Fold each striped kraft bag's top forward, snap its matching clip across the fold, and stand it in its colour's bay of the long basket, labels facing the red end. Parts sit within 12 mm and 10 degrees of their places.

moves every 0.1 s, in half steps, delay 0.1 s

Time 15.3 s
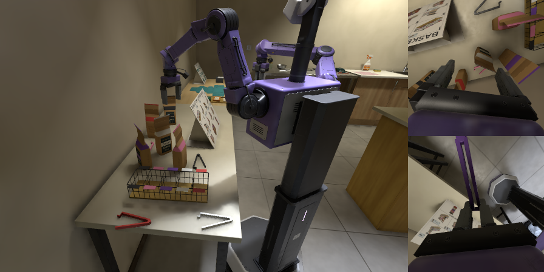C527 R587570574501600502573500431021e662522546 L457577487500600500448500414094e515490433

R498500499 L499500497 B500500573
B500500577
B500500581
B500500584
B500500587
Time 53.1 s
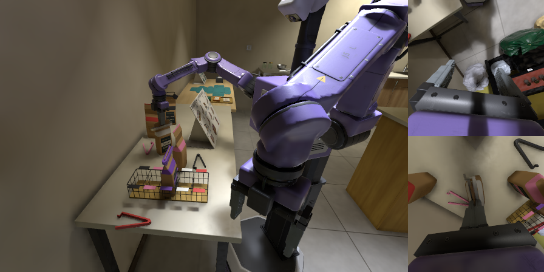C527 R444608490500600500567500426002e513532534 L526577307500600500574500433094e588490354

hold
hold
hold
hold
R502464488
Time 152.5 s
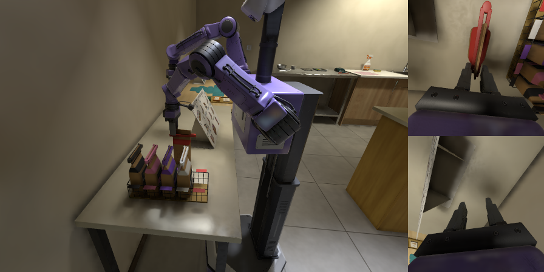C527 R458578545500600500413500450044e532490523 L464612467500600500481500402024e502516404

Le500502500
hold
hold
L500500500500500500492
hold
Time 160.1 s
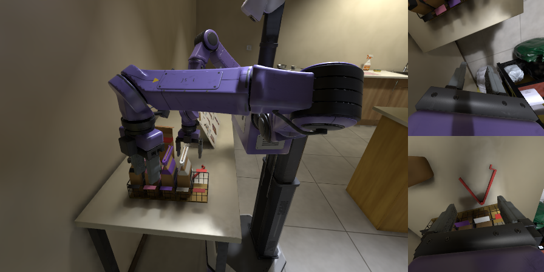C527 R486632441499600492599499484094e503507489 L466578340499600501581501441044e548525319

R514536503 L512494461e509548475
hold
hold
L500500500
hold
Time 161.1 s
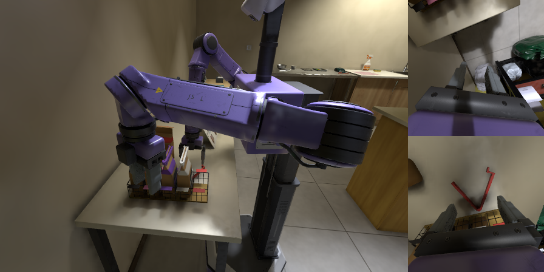C527 R488637442499600491599500484094e502509485 L467577335499600500581500442044e549531316

hold
hold
hold
hold
Re487508517
Re474516535
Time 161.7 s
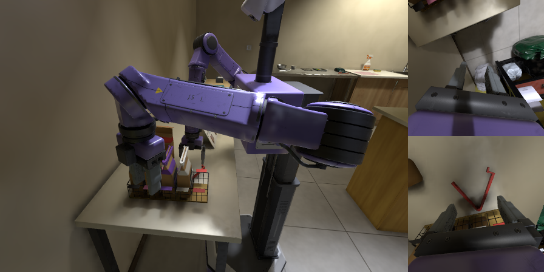C527 R488637442499600491599500484094e502509486 L467577335499600500581500442044e549531316

R502502500e463526552
Re457532560
Re453540567
R498510500e457546552
R498536498e465546516
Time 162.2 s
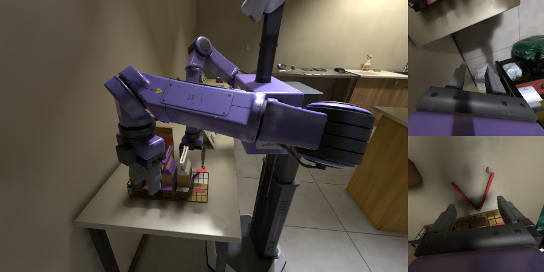C527 R488637442499600491599499484094e493516498 L467577335499600500581500442044e549531316

R498560496500498502500e475544477
R500570496
R500564496
R500554496
R500538496
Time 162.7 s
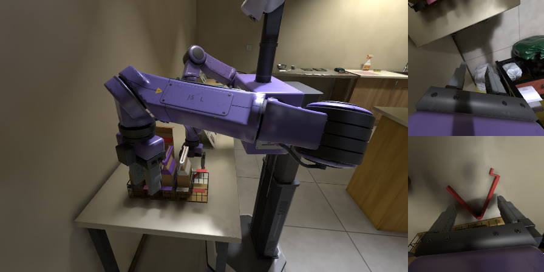C527 R488649441499600491599500485094e489525491 L467577335499600500581500442044e549531316

R500522498
R500508500
hold
hold
hold
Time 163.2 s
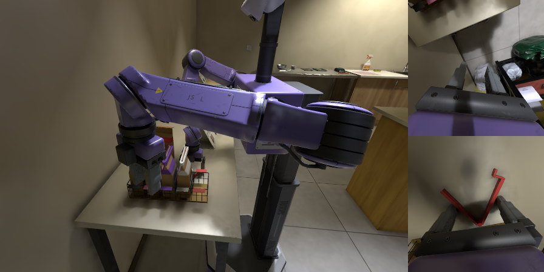C527 R488653440498600491599500485094e488527489 L467577335499600500581500442044e549531316

R500500500500500500460
R500500500500500500460
R500500500500500500490
R500500500500500500496
hold
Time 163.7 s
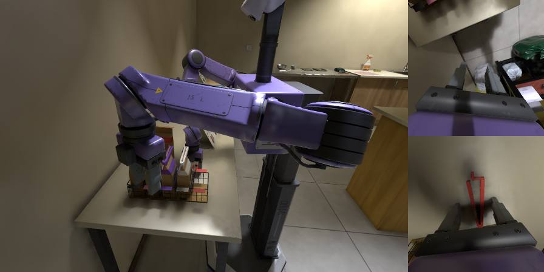C527 R488653440498600491599500485059e488527489 L467577335499600500581500442044e549531316

hold
R500500500500500500528
hold
hold
hold
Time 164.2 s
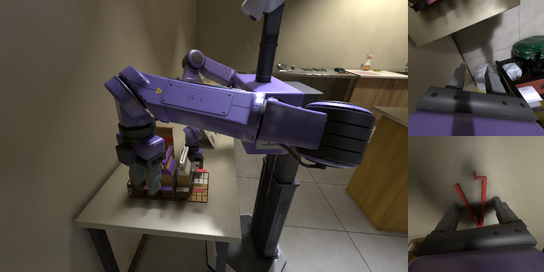C527 R488653440499600491599500485077e488527489 L467577335499600500581500442044e549531316

R500488504
R500464508
R503442522502500500500
R506432542508500500500
R511436557512500497500e519456561
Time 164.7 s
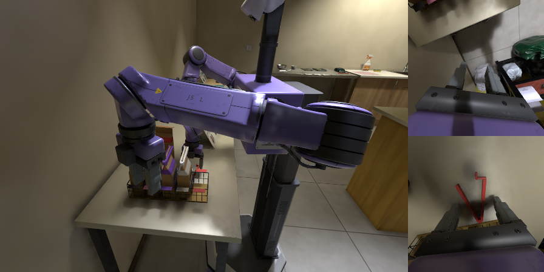C527 R488645443498600492599500485077e490521495 L467577335499600500581500442044e549531316

R511446561514500497500e517462559
R511460550512500497500
R506478530
hold
hold
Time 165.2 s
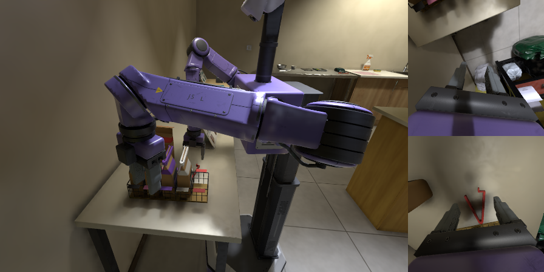C527 R490637453500600499599500485077e493515503 L467577335499600500581500442044e549531316

hold
hold
R498524502500498500494
R496550502500496500500
R496568502
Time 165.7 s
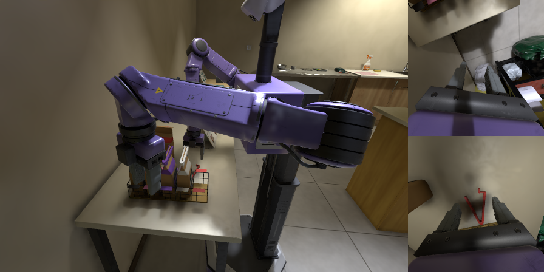C527 R489641453500600500599500486071e492517501 L468577335499600500581500442044e549531316

R496568502
R496558500500498500500
R500548502e485534479
R500528500e489524489
Re496512496
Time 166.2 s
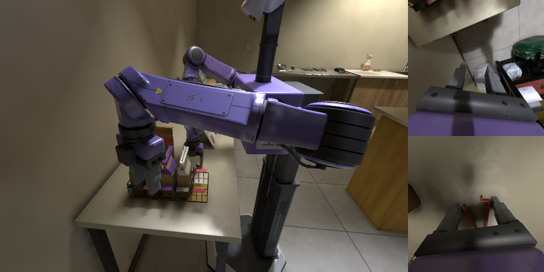C527 R489653453500600500599500487071e488525495 L467577335499600500581500442044e549532316

R500502500
hold
hold
R500500500500500500466
hold
hold
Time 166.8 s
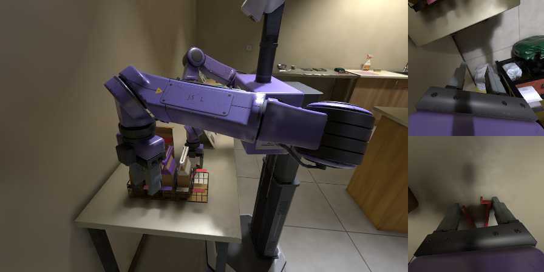C527 R489653453500600500599500487048e488525494 L467577335499600500581500442044e549532316

hold
hold
hold
hold
R500500500500500500497
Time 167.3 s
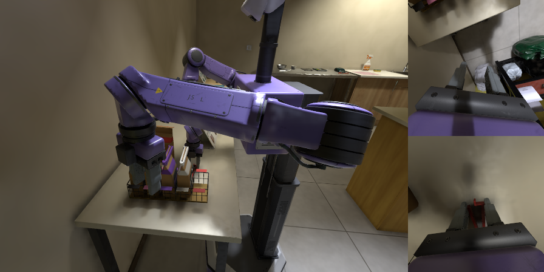C527 R489653453500600500599500487037e488525494 L467577335499600500581500442044e549532316

hold
R500500500500500500497
hold
R500500500500500500497
hold
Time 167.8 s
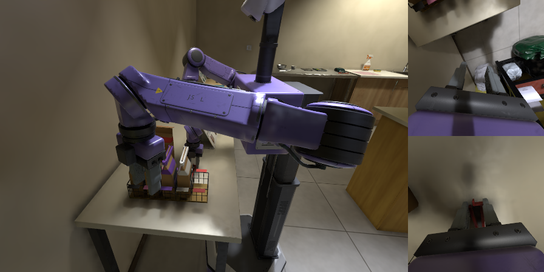C527 R489653453500600500599500487029e488525494 L467577335499600500581500442044e549532316

R500500500500500500497
hold
R500500502500500500497
hold
R500500502500500500497
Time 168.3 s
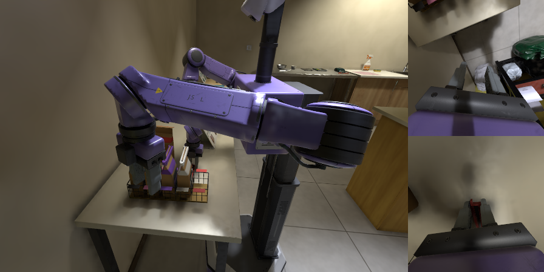C527 R489653453500600500599500487023e488525494 L467577335499600500581500442044e549532316

R500500500
R500500500500500500497
hold
R498492506
R497478518
R494460532500496500500
R494442544500488500500
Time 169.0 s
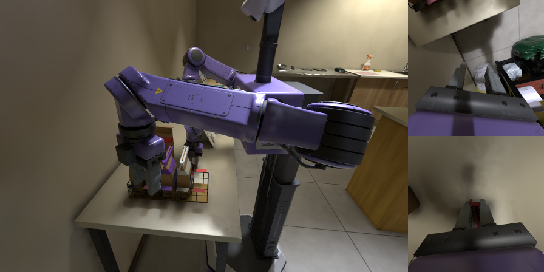C527 R488651454500600500599500487021e489523498 L467577335499600500581500442044e549532316

R496422540498472500500
R497400528498454500500
R492382506498432500500e534468612
R483370485498412498500e530486607
R470364470498398498500e521502593
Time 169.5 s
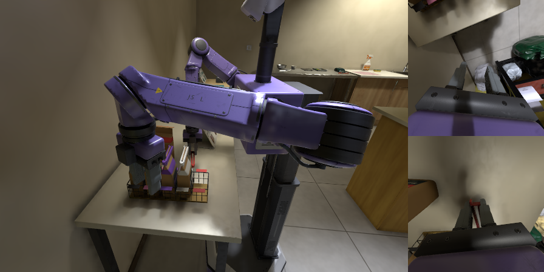C527 R487632460500600498599501517021e495514519 L467577335499600500581500442044e549532316

R458364462498390498500e512512567
R442370465498388498500e501520548
R424378472498390496500e492526528
R405394485498398496500e483532515
R388412500500410496500e478534503
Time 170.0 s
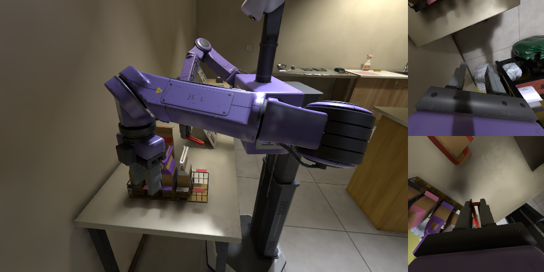C527 R476604453503600498557500582021e496518530 L468577335499600500581500442044e549532316

R390436512500430498500 L500500500
R409456517500456498500
R439474513500478500500
R468486508500492500500
R488494503
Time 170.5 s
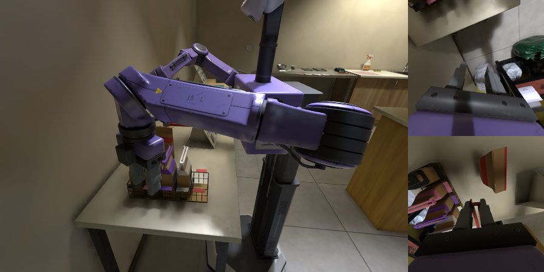C527 R457592455505600499520500598021e493522529 L467577335499600500581500442044e549532316

hold
hold
hold
R479506511500500500490
R455510522500500498490
R434514536498500498490
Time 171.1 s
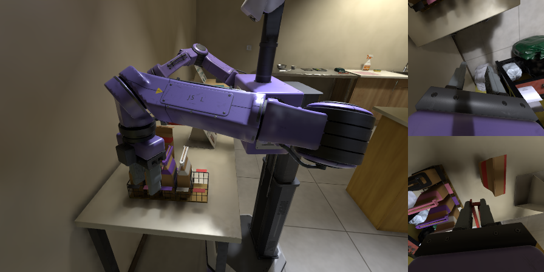C527 R455592456505600499519500598021e492523529 L468577335499600500581500442044e549532316

R424516540498500496500
R420518542
R424516542500500498500e482534495
R446514541
R470510538
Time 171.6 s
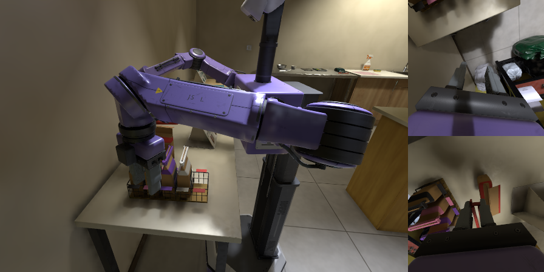C527 R438596465508600498519500598020e489530528 L467577335499600500581500442044e549532316

R492506532
R501504526
R505508522
R503512518
R503516516500500498500
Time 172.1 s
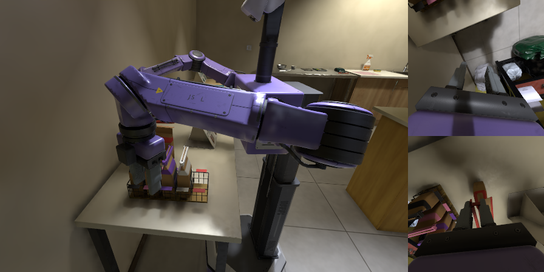C527 R437597471508600498519500598020e490531532 L468577335499600500581500442044e549532316

R503520512
R503522510
R500522506
R500518502
R500516500
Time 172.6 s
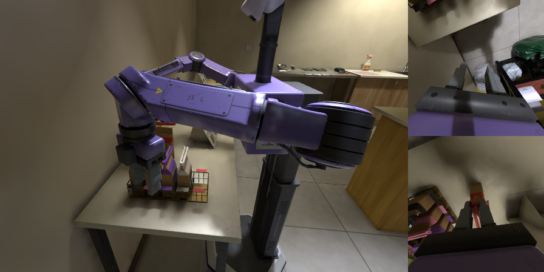C527 R437602473508600498519500598020e490533534 L468577335499600500581500442044e549532316

R500514498
R500512500
R500514500
R500518502
R500524502500500504500
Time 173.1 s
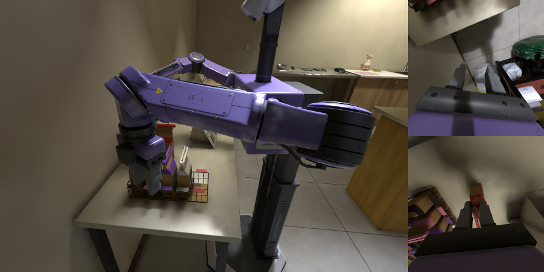C527 R437605473508600498519500598020e489534533 L468577335499600500581500442044e549532316

R500528502500500506500
R502532502501500510500
R502532500503500510500
R502522500e500510508
hold
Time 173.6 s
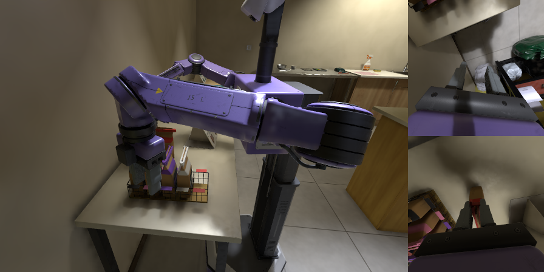C527 R437611473503600499519500598020e489535535 L468577335499600500581500442044e549532316

hold
hold
R500498500500500500510
R500498500500500500503
R504500500
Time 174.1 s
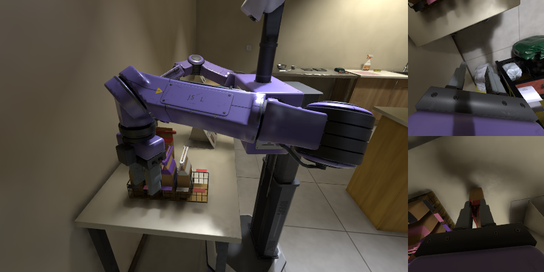C527 R437612473503600499519500598030e489536535 L468577335499600500581500442044e549532316

R524506495500498504500
R542512490500498506500
R540512490
R524506495
hold
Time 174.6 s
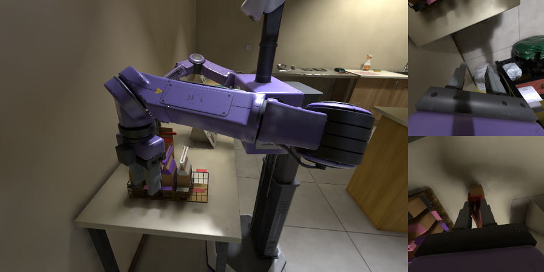C527 R443613472500600499518501598023e490535537 L468577335499600500581500442044e549532316

hold
R500500500
R500500500500500500492
hold
hold
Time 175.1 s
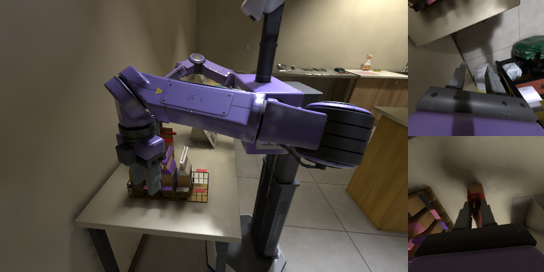C527 R443613472500600499518501598023e490535537 L468577335499600500581500442044e549532316

hold
hold
hold
hold
hold
R500500500500500500496
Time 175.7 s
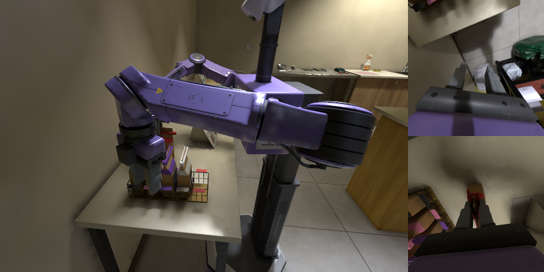C527 R443613472500600500518501598019e490535537 L468577335499600500581500442044e549532316

R500496500
R500488500
R500484500
R498484500
hold
R500494500
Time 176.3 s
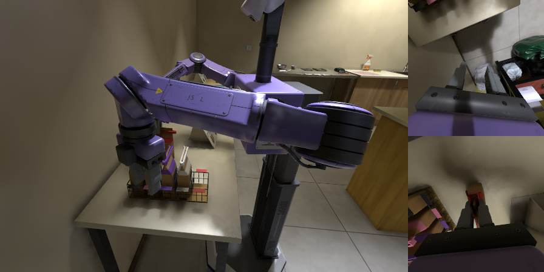C527 R443611472500600500518500598016e491533537 L468577335499600500581500442044e549532316

hold
R500498500500500500492
R500500500500500500492
R500500500500500500492
hold
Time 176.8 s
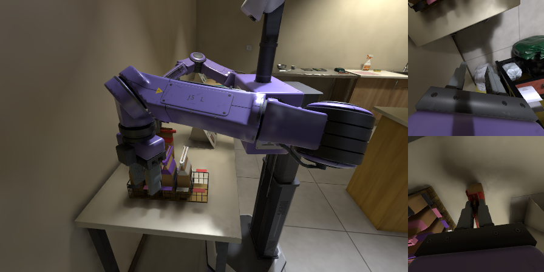C527 R443610472500600500518500598016e491533537 L468577335499600500581500442044e549532316

hold
hold
R500500500500500500510
R500500500500500500508
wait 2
R508496500
R522488497
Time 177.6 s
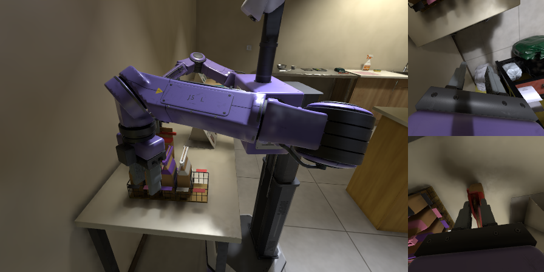C527 R443610472500600500518500598024e491533537 L468577335499600500581500442044e549532316

R536484494
R542488492
R536496494e509496512
R522498497
R508500500
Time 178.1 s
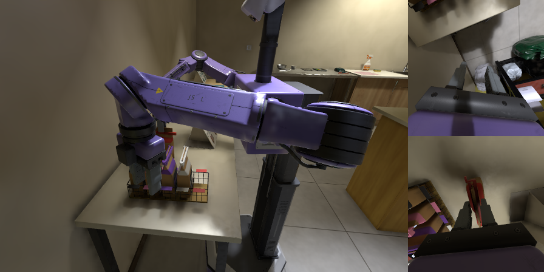C527 R450608471499600500518501598024e493531540 L468577335499600500581500442044e549532316

hold
hold
R502500500500500500476
hold
R500500500
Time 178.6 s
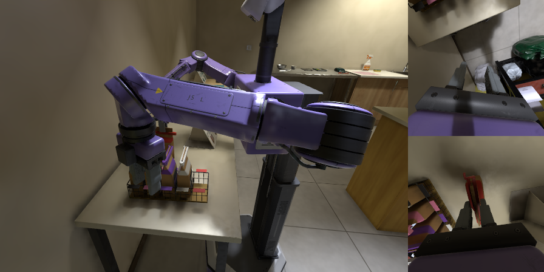C527 R450608471500600500518500598002e493531540 L468577335499600500581500442044e549532316

hold
hold
hold
hold
hold
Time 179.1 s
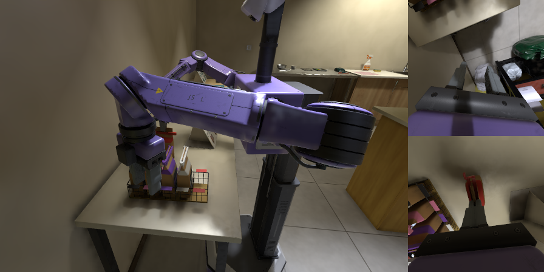C527 R450608471500600500518500598002e493531539 L468577335499600500581500442044e549532316

hold
hold
hold
hold
hold
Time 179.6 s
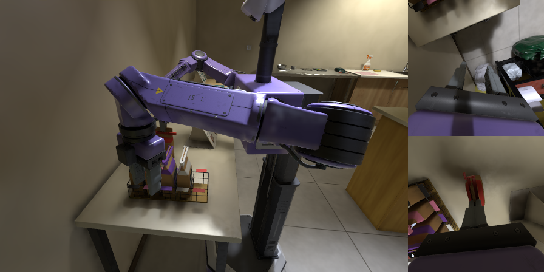C527 R450608471500600500518500598002e493531539 L468577335499600500581500442044e549532316

hold
hold
hold
hold
hold
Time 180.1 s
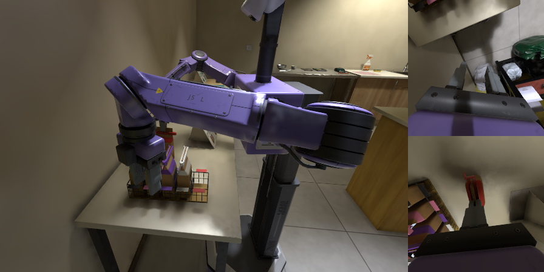C527 R450608471500600500518500598002e493531539 L468577335499600500581500442044e549532316

hold
R507464490
R515426479
R524382463500504500500
R533364450500510500500e522432471
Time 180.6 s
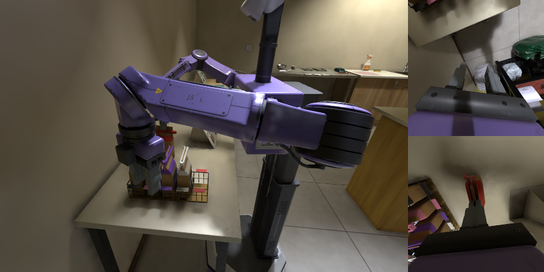C527 R451601469500600500518500598002e495526538 L467577335499600500581500442044e549532316

R541354436500526500500e528424456
R544354428500542502500e533418444
R548360421500560502500
R552366417500570502500
R563376413500578500500
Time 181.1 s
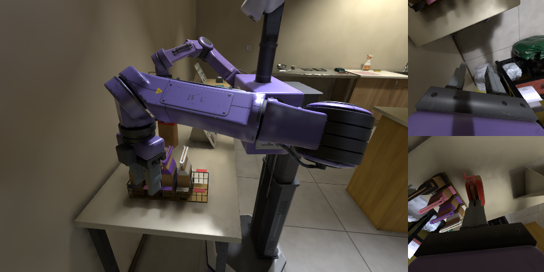C527 R460572455500600500544500590002e503509526 L467577335499600500581500442044e549532316

R575386410500584500500
R591402407500586502500
R601420404500588502500e580440418
R609444396500586502500e562460423
R610470390500582500500e534480426
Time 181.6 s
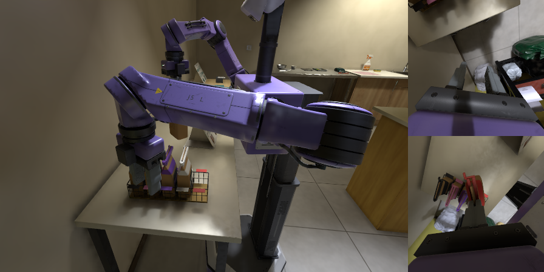C527 R478550435500600500588500547002e518494508 L468577335499600500581500442044e549532316

R600508387498574500500e510496425
R588544389498566498500e508502419
R563584403498552498500e504510420
R540610422500536498500e490520426
R517610449500520500500e471528447
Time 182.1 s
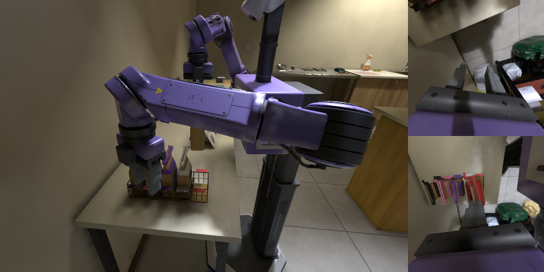C527 R497557412500600500600500499002e521494491 L468577335499600500581500442044e549532316

R504590470e466526466
R499552486
R500524496
hold
hold
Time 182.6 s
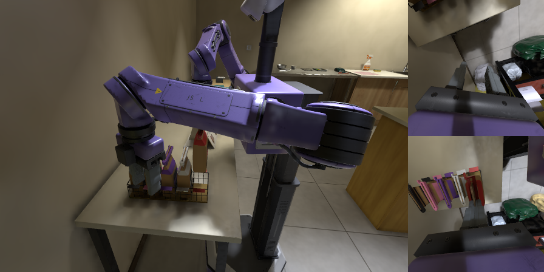C527 R498571407500600500600500493002e516497487 L467577335499600500581500442044e549532316

hold
hold
hold
hold
hold
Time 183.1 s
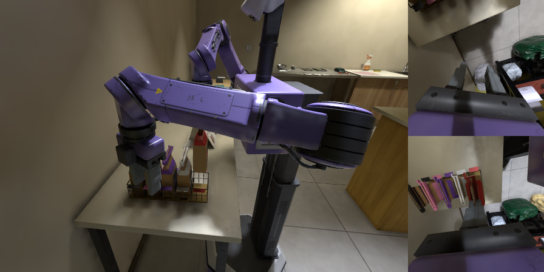C527 R498571407500600500600500493002e516498487 L467577335499600500581500442044e549532316

R500528500
R500560502
R500594502
R500608502
R500614502
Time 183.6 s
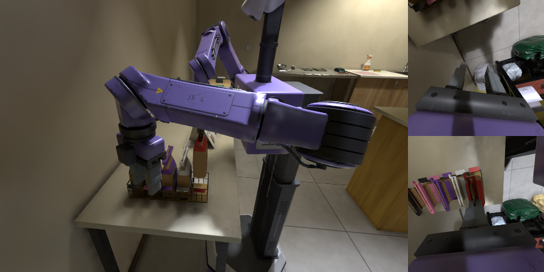C527 R498582407499600499600500493002e514500484 L468577335499600500581500442044e549532316

R500610502e464538472
R502594502e457544480
R502574502e455544488
R500550502e464534494
R500532500e474526497
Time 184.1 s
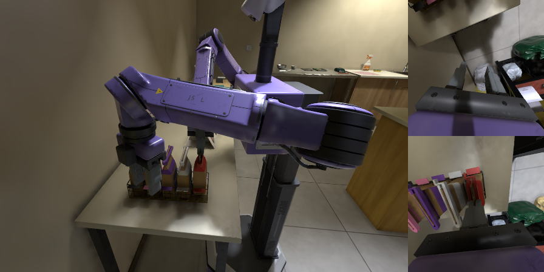C527 R498603407499600500600501493002e506508480 L467577335499600500581500442044e549532316

R502516500
hold
hold
hold
R500500502500500500523
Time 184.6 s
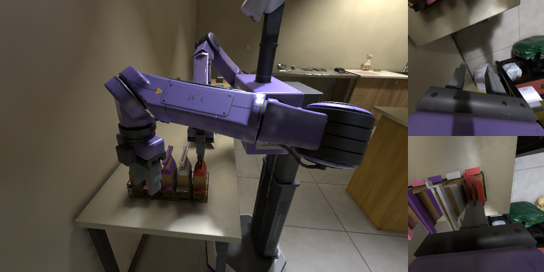C527 R498606407500600500600500493002e505510480 L468577335499600500581500442044e549532316

hold
hold
hold
R500502500
R500514500500500498500
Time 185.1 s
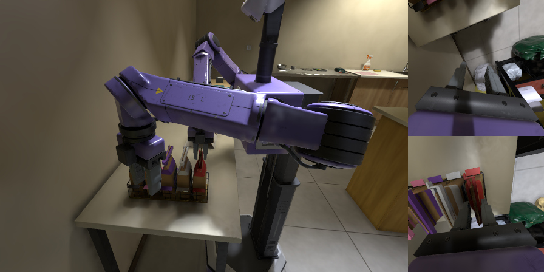C527 R498606407500600500600500493025e505510480 L468577335499600500581500442044e549532316

R502528500500500496500
R502528500
R500518500
hold
hold
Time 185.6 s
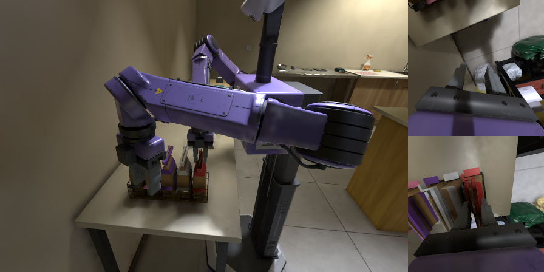C527 R498610407501600500600499493025e503512478 L467577335499600500581500442044e549532316

R500498502500500500474
hold
R500500500
hold
R502498500
R502488500498500498500
